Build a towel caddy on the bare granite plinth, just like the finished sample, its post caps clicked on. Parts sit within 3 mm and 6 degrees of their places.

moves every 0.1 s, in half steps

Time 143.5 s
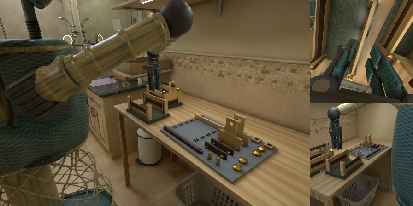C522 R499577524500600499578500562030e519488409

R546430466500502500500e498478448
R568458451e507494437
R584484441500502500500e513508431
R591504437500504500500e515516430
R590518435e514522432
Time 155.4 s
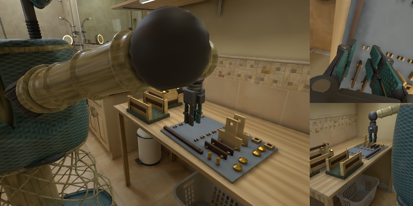C522 R545592427499600500583501556030e508506317

R572528424499504498500e480530458
R571528427e482526464
R564528433e486524471
R554530445e491522480
R541530457e496520489
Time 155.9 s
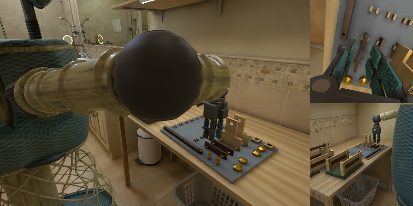C522 R562600408499600500583501555030e504514307

R527526472
R513524487
R502518499
R499508503
hold
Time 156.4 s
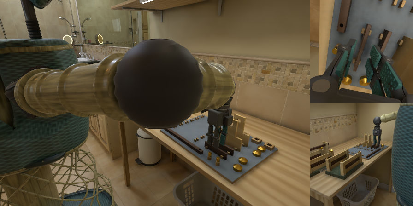C522 R564605406500600500583501555030e504516306

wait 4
R499498503
hold
hold
hold
R501510502
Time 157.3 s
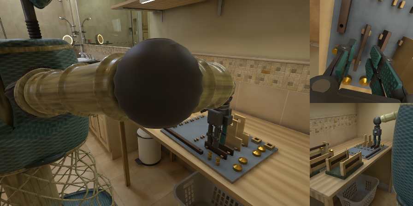C522 R564605406500600500583500555030e504516306

R501520502
R498530501498502501500
R498532501
R498526501500500500500
R500520500e501514497
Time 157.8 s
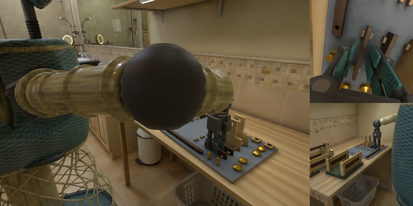C522 R564613406499600499584501555030e505517308

R500510500
hold
hold
hold
R498498501500500500470
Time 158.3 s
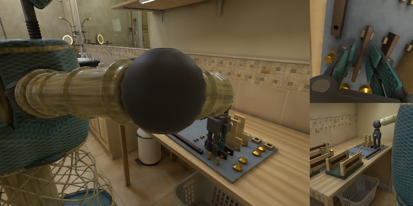C522 R564614406500600499584501555030e505519308

hold
hold
hold
hold
hold
R501492502
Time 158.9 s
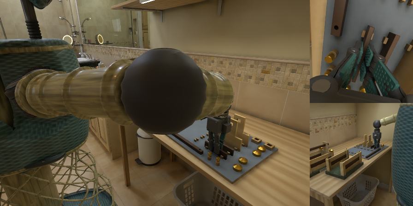C522 R564613406499600499584501555007e505519307

R501476502
R496460508
R487448517
R472446536500506500500e501478508
R456448558500516500500e509474522
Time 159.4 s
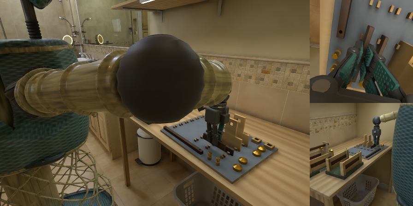C522 R561603410500600500585500553007e505514308

R444454575500522500500e516468535
R440458582500526500500e521466544
R437462584501530502500e522468550
R435466584501532502500e522464556
R435470586501530502500e522462562
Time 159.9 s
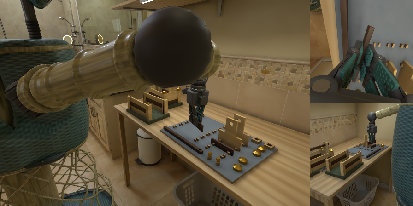C522 R547593429500600499594500533007e510505320

R435472586501530502500e523464564
R436474588501532502500e522464568
R436476588500532500500e520460575
R436476588500530500500e519462578
R435476586501530502500e515464579
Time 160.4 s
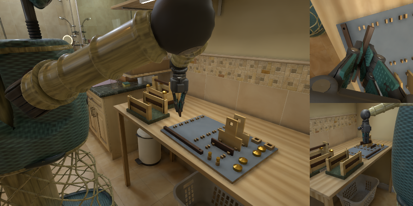C522 R528585455500600499600500501007e516494340

R433480587503532501500e512464582
R435482586502532499500e509464587
R434482589500532500500e507464592
R435484591501532502500e502464596
R434484589501532502500e498464597
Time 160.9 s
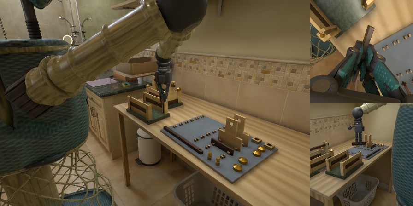C522 R510580479500600499596500472007e518484365

R435484586502532499500e493466597
R436488588502532499500e488468599
R435490591500532500500e485470602
R434490589500530500500e481472603
R436492588502530499500e476474600
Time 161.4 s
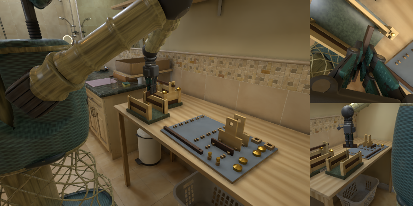C522 R493577503500600499583499445007e514475393

R434496589503532501500e470476602
R434498589501532502500e466480602
R436502588500530500500e465486600
R439510583502524499500e466494597
R448518572502516499500e472502583
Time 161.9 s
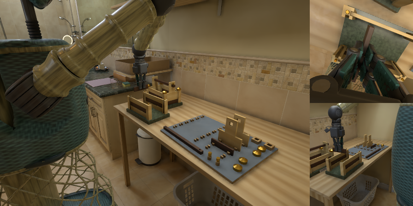C522 R475578527500600499565499424007e505470422

R460526557e480510568
R474530536e489516545
R488530516e498514526
R496522501e503510510
R499510498
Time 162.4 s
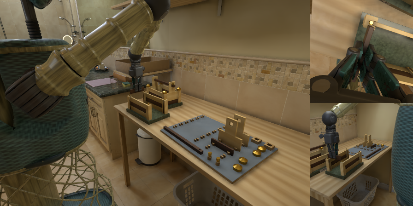C522 R469585536500600500563499422007e503473433

hold
hold
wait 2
R502500499
R501500497
R501500497
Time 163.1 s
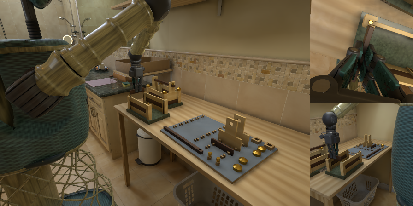C522 R469585536500600500563500422007e503473433

hold
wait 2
R498502501
R496506501
R496508501
R498508501
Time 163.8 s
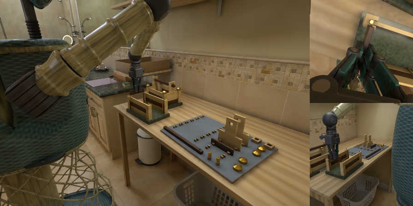C522 R468586536500600500563500422007e503474434

R500508500
R500510500
R500510500
R500508500
hold
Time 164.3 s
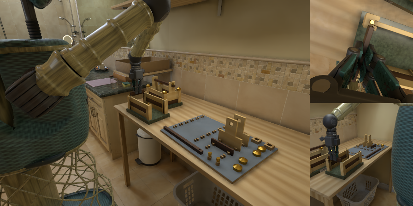C522 R469589536500600500563500422007e503474435

hold
R498500501
hold
hold
R500512500
R500528500e507516508
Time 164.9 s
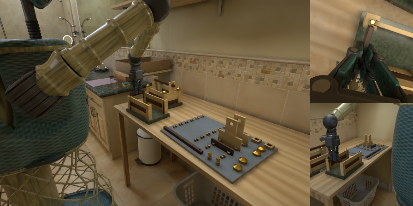C522 R468589536501600500563500422007e503475435

R500542500e509522514
R500546500e506522517
R500548500e504522518
R500546500e505522515
R500548500
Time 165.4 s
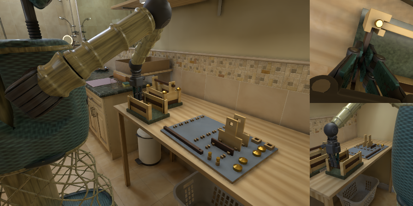C522 R469602536501600500563499422007e505481439

R500546500
R500536500
R500524500
R499514498
hold
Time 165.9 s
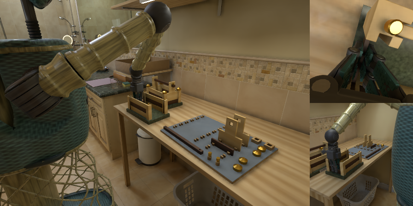C522 R468611536501600500563500422007e504484443

hold
R500500500
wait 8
R500500500500500500523
hold
hold
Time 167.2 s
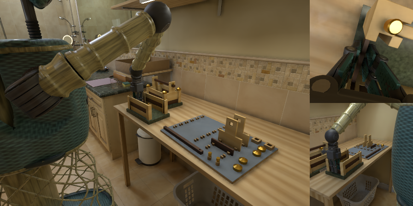C522 R469611536501600500563500422025e504484443

hold
R500492500
R500478500
R501460497
R504444494e501474470
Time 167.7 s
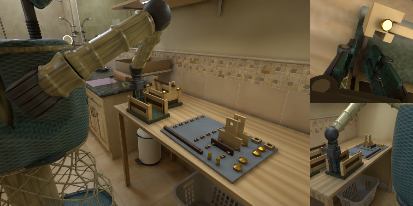C522 R469606536501600500563499422030e504481441

R517434482500498500500e509472451
R538430460500492500500e517472429
R552434447500484500500e524476412
R561442436500478500500e529486402
R566454432500474500500e531496400
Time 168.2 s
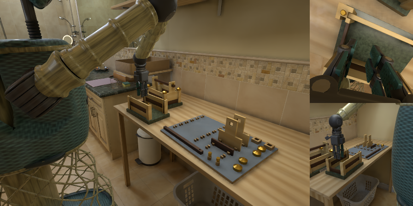C522 R479589525501600501571500429030e509475421

R570462429498472501500e531502400
R571466429498472501500e527506401
R571470429500470500500e524510400
R573474426500470500500e520514401
R575476425498470501500e515516405
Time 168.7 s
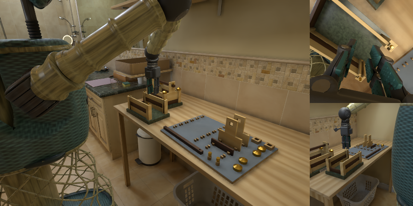C522 R499580505500600501587500451030e516477393

R575478425498470501500e513520405
R573480426499470498500e510522408
R575482425499470498500e505520410
R575484425497470499500e501520413
R577486425497470499500e500524416
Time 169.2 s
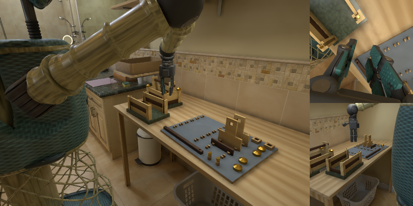C522 R519574484500600501598500478030e518483367

R575488425500470500500e498526421
R575488425500470500500e496526422
R574490423497470499500e494526428
R575492425497470499500e491524434
R577494425499468498500e490526436
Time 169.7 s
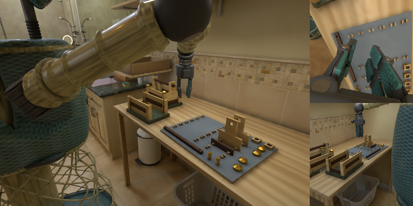C522 R540571463499600500600501506030e516490346

R575494425499468498500e491528440
R575496425500470500500e491528446
R575498425498470501500e490526451
R575500425497470499500e490526457
R577502425499470498500e489522459
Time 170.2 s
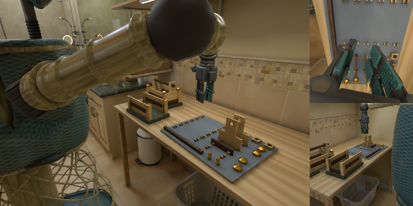C522 R558570444499600500595501532030e514498332

R577504425499470498500e490524463
R573508428499472498500e494526468
R569512434499478498500e496524474
R559516443499486498500e496518480
R544522454e498518486
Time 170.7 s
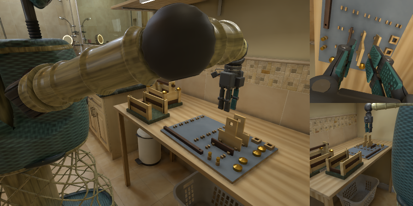C522 R578573424499600500584501554030e512505323

R527524472e502516493
R513524489
R502518499
hold
R498500501
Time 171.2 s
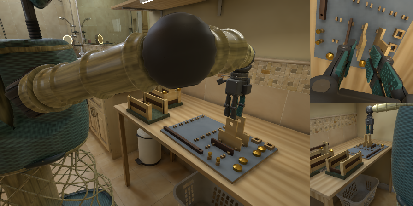C522 R583579419499600500584501555030e512507322

hold
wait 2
R499500503
R497500503
hold
hold
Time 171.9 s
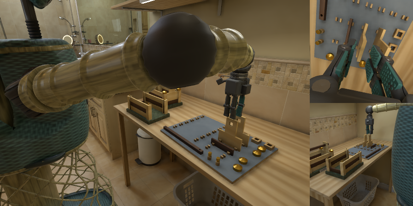C522 R583579419500600500584501555030e512507322

hold
R501514502
R502528499
R502540499
R500540500
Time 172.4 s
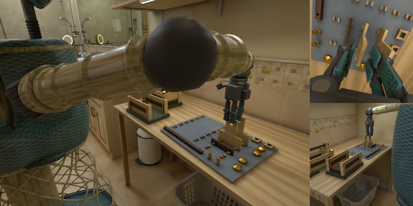C522 R583585419499600500584501555030e513509322

R498534501e507520502
R501526502
hold
R500504500
R498498501
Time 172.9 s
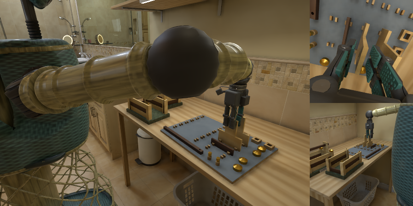C522 R584590419499600500584501555030e513512322

hold
R499498503498500501470
hold
hold
hold
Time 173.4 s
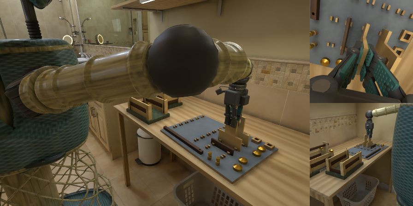C522 R583590419499600499584501555007e514511323

R500496500
R500482500
R497466503
R489450510
R478440522500502500500e494478502
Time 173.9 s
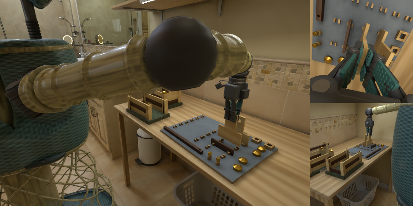C522 R582582420499600499584501554007e513509323

R457436543500510500500e497474509
R438446562500518500500e500468521
R427452574500526500500e501462529
R424458577500530500500e502462533
R424466577501530502500e504462539
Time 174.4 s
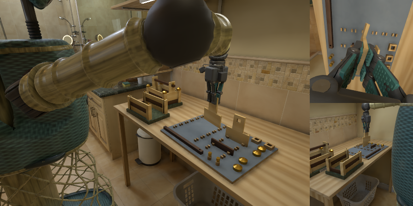C522 R565569438500600499593500536007e512500328

R424470577501530502500e505462542
R422474578501530502500e506464544
R420476578501532502500e505462549
R421478580501532502500e505462555
R423478580500532500500e503460560
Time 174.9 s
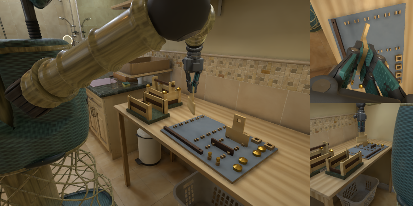C522 R546563457500600499599500510007e514489342

R420480578500532500500e501460563
R420482578500530500500e500460565
R421484580503530501500e498460570
R423486580503532501500e494460573
R423486580501532502500e491460576
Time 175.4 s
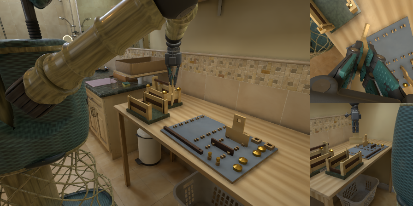C522 R523558481500600500597500478007e513477360

R422486578500532500500e490462581
R421488580500532500500e487460582
R421490580500532500500e481460584
R423492580500532500500e477462585
R421492580502532499500e474464588
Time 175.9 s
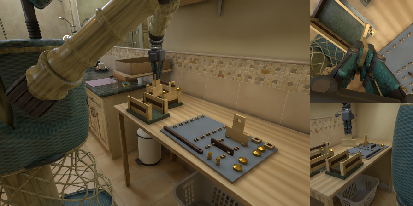C522 R502555502501600499586499449007e509467384

R421494580503532501500e470464588
R419496581501532502500e466468591
R421498580500532500500e461470593
R423500580502530499500e458474589
R425506575502526499500e461480586
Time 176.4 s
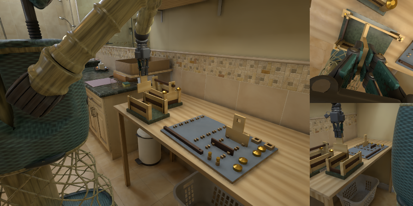C522 R482555522501600499570499428007e499458409

R432510568500520500500e463488581
R445516558e472496568
R459522543503504501500e483504552
R476526523e495508531
R492524507e501510515
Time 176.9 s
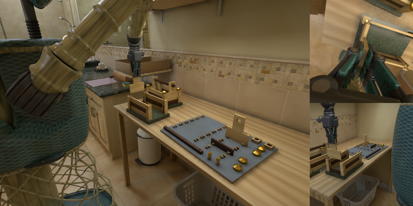C522 R468561536500600500562499422007e492457426

R500514500e504506505
Re503502501
hold
R500500500
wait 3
R501500497
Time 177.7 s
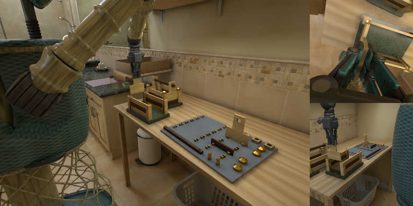C522 R468562536500600500562500422007e493458427

hold
hold
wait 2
R499502503
R499506503
R498510501
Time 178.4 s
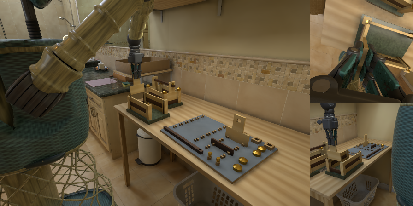C522 R469563536500600500562500422007e493458427

R498510501
R498510501
R498510501
R500508500
hold
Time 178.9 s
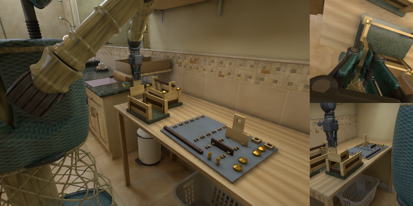C522 R469565536500600500562500422007e493459428

hold
hold
R498510501
R498524501
R500536500e508516512
R502540499e510518511
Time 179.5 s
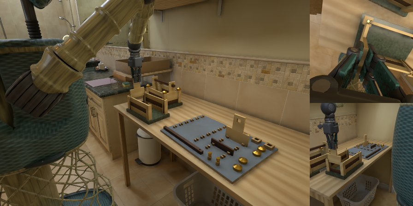C522 R468570536500600500562500422007e494460430

R502540499e507516515
R500538500e505514515
R498530501e504512511
R500522500
R499512498
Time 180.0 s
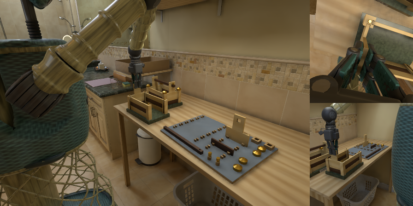C522 R469579536500600500562500422007e495464433

hold
hold
hold
R500502500500500500523
hold
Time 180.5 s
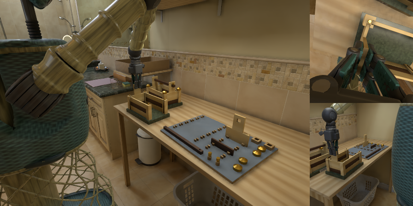C522 R468580536500600500562500422010e495464433

hold
hold
R500496500
R500482500
R500468500
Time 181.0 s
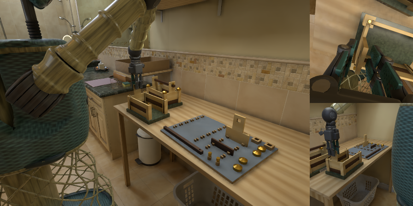C522 R469579536500600500562500422030e495463433

R500456500e497486484
R503452495e500486479
R517458480500498500500e507488462
R533468460500492500500e516492446
R554482438500482500500e533502426
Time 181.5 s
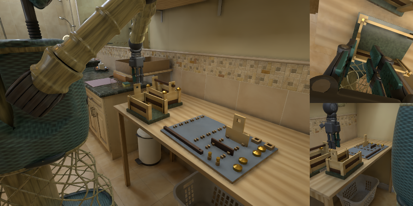C522 R472568532501600500564500424030e496460424

R565494422498474501500e543514412
R570504416498470501500e547522405
R570508416500468500500e543526404
R570510416500468500500e539528405
R570514418498470501500e535532407
